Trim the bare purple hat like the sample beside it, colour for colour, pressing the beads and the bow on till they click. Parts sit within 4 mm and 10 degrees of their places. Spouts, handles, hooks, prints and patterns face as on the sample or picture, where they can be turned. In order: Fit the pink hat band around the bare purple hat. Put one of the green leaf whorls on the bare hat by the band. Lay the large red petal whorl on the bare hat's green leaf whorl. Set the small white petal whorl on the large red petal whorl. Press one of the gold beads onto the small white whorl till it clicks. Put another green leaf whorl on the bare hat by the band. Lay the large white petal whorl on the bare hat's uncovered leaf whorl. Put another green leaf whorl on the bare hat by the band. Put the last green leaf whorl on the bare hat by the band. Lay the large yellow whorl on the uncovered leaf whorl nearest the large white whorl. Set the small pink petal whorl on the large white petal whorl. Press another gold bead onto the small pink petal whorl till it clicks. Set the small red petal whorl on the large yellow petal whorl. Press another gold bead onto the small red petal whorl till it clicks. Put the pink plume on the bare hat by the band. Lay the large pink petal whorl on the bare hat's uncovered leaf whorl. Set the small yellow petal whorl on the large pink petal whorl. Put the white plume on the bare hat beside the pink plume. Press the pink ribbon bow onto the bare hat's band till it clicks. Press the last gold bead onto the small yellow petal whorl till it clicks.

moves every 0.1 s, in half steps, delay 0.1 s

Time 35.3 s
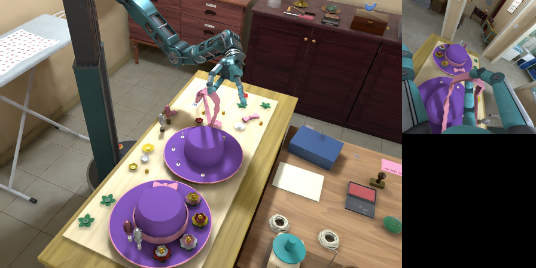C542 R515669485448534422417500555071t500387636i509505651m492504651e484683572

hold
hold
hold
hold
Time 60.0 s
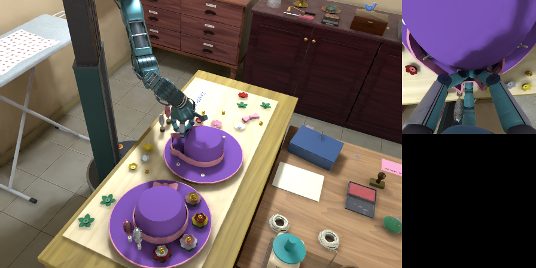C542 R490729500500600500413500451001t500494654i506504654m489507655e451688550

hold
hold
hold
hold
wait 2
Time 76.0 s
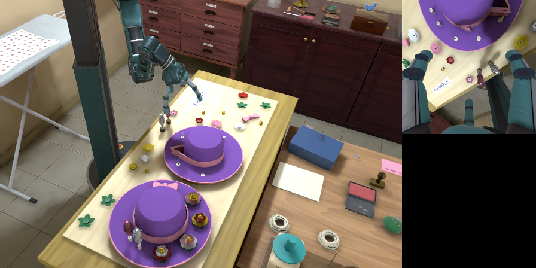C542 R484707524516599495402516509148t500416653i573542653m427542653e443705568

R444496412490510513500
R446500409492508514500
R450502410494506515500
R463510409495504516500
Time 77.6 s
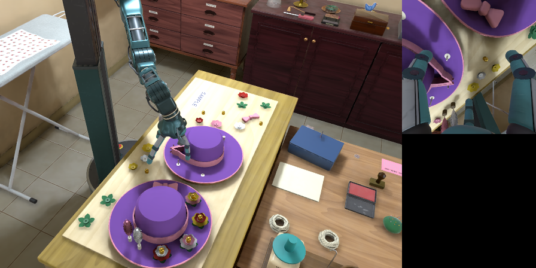C542 R476725471479597492403480514148t500416653i573542653m427542653e450674540

hold
R500518500
R500536503
R497538510
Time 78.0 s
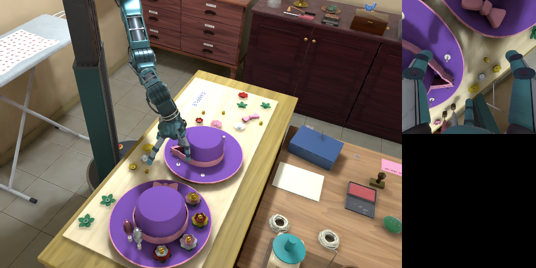C542 R476729471479598492403480514148t500416653i573542653m427542653e450675541

R495530519
R487518530
R481506538
R476500545
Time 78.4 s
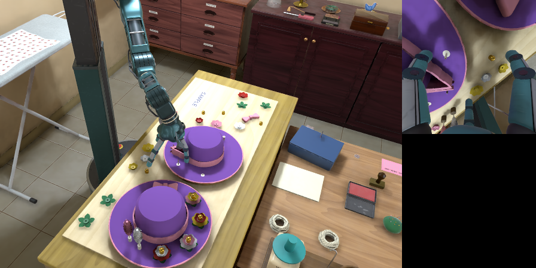C542 R474733476479598492403481514148t500416653i573542653m427542653e449681544

R477500547
R482500547
R488500549
R495500549
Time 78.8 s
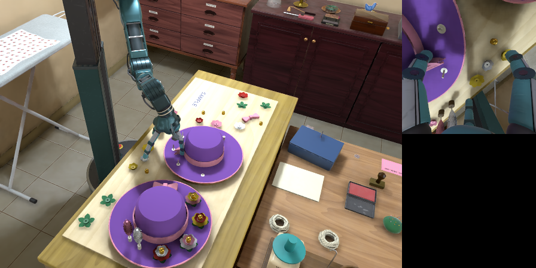C542 R470733486480598491403481514148t500416653i573542653m427542653e445692552

R499498547
R499488537
R498476526
R498466513
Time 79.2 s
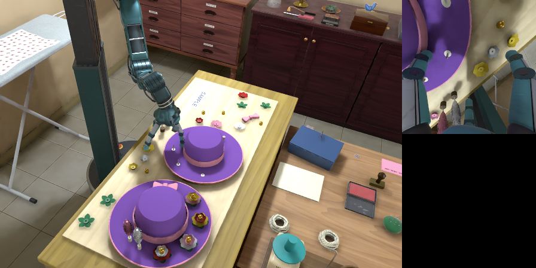C542 R470732495479597491403481514148t500416653i573542653m427542653e445698559

R496466505
R497478500
R498492499
hold
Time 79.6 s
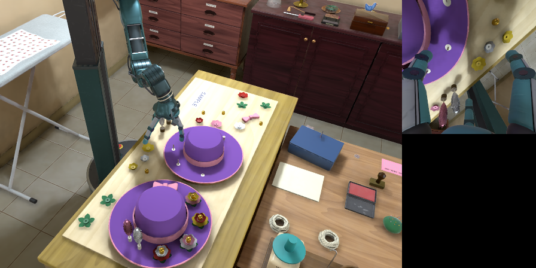C542 R469726496479598492403481514148t500416653i573542653m427542653e445698558

hold
hold
R515492514500500493500t500505500i495497500m505497500
R533486530502500487500t500511500i490494500m509495500
R555484549506500482500t500511500m510494500
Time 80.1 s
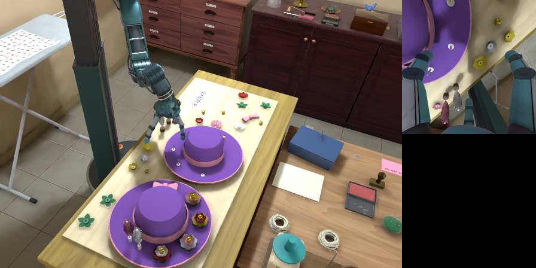C542 R471725498483598492402484514145t500419653i570541653m430540653e445698559

R572488564510498480500t500509499i491495499m509495499
R578498572510494480500t500506499i491495499m509495499
R582508574509490482500t500505500i491495500m510494500
R583514573508488489500t500506500i490494500m511494500
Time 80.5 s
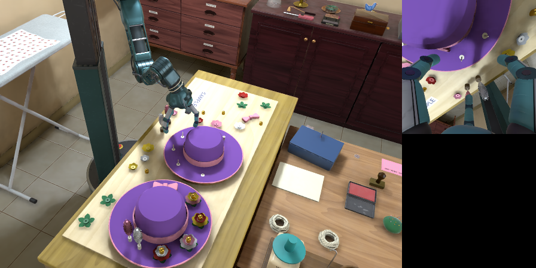C542 R487723511497600498401497510119t500431652i558533652m442533652e448701564

R583514573505484496500t500507500i489494500m511494500
R584514574502480501500t500508500i490494500m511494500
R584514574500478500500t500508500i490494500m511494500
R584514574500478500500t500508500i490494498m511494497
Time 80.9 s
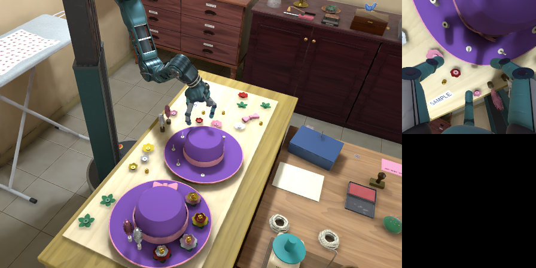C542 R506726527499600500400499497094t500439652i546527652m455526652e454703571

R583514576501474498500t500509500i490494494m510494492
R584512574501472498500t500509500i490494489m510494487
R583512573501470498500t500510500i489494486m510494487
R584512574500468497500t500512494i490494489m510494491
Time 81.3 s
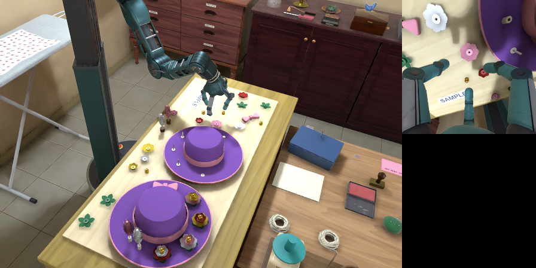C542 R524729543499600500403499478067t500450652i533519645m469518643e463703577

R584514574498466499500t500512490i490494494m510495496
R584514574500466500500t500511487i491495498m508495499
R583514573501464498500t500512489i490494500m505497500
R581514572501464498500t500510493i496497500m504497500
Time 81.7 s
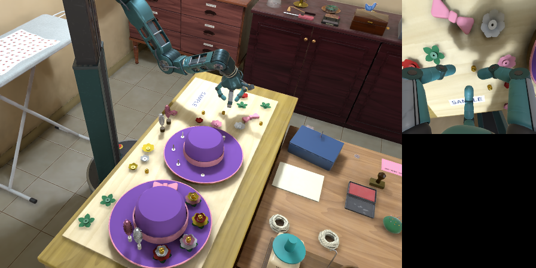C542 R542732559499600500411499454039t500465641i521512636m479512637e473699582

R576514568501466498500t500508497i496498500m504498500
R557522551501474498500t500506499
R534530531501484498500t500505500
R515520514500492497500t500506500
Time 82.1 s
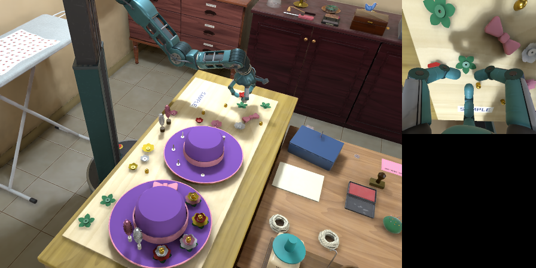C542 R557737571499600500424499435026t500475636i517510637m483510637e484691586

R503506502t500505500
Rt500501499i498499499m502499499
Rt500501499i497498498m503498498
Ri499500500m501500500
